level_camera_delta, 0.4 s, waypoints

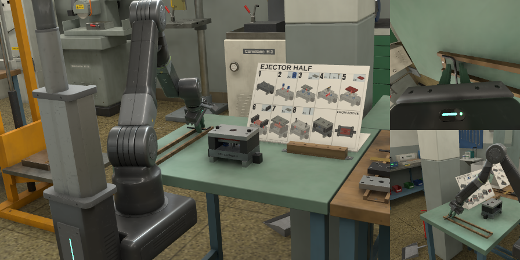R -30 628 1921, 10 86 50, -45 49 -75, 19. Base. Camera 652, -3 31 95, 100 8 0

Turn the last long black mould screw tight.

R497474488500500500509 B500500500
